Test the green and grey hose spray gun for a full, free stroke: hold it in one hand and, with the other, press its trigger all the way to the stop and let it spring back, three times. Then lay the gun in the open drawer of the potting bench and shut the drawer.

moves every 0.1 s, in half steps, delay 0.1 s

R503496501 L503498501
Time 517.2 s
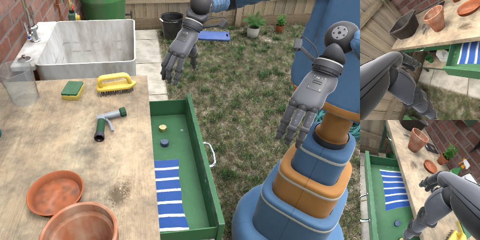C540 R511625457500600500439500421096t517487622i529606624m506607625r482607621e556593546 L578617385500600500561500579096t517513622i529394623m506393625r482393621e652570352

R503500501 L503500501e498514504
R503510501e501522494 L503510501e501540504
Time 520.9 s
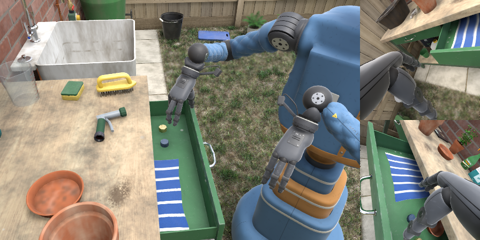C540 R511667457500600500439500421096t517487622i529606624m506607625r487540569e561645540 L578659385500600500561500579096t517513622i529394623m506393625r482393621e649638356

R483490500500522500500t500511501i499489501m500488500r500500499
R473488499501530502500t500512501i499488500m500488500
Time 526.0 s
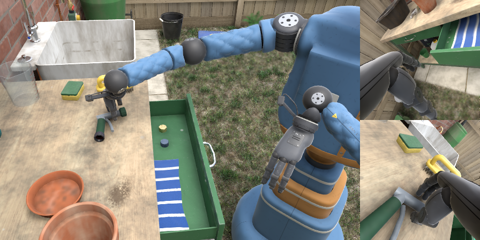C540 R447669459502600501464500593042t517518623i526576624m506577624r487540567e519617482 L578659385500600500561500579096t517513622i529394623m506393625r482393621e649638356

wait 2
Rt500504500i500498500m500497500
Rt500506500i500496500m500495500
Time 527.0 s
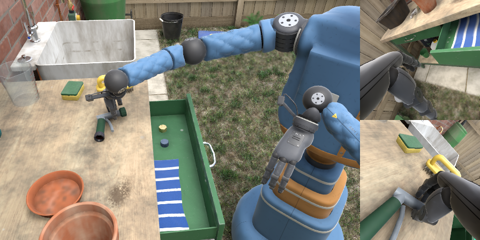C540 R447669459502600501464500593027t516525624i526569624m506568625r487540567e519617482 L578659385500600500561500579096t517513622i529394623m506393625r482393621e649638356

Rt500499500i500496500m500495500
Ri500496500m500495500
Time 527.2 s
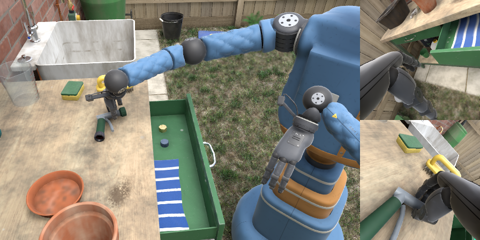C540 R447669459502600501464500593023t516526624i525567624m506565625r487540567e519617482 L578659385500600500561500579096t517513622i529394623m506393625r482393621e649638356

Ri500496501m500500499
Ri500496501m500501500
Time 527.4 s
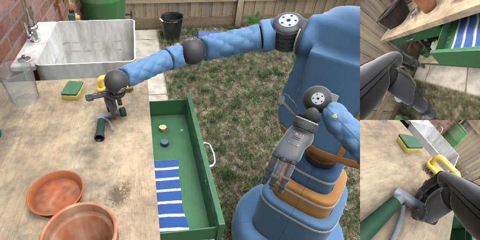C540 R447669459502600501464500593023t516525624i525565624m506563625r487540567e519617482 L578659385500600500561500579096t517513622i529394623m506393625r482393621e649638356

Ri500495500
Rt500502500i500497499
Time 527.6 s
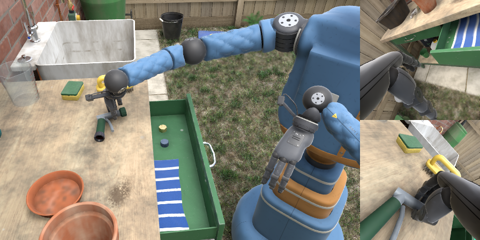C540 R447669459502600501464500593023t516524624i525563625m506564625r487540567e519617482 L578659385500600500561500579096t517513622i529394623m506393625r482393621e649638356

Rt502516496i499491497m500493497r500500499
Rt503531490i499485495m500486494r500500497
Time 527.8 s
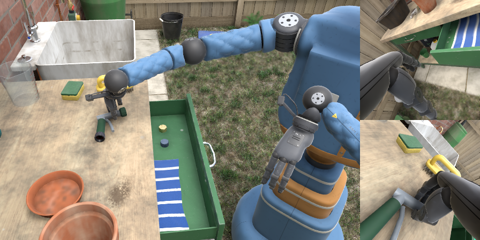C540 R447669459502600501464500593023t516524624i525562625m506565625r487540567e519617482 L578659385500600500561500579096t517513622i529394623m506393625r482393621e649638356

Rt505540482i498480491m500482491
Rt505538483i498479491r500500497
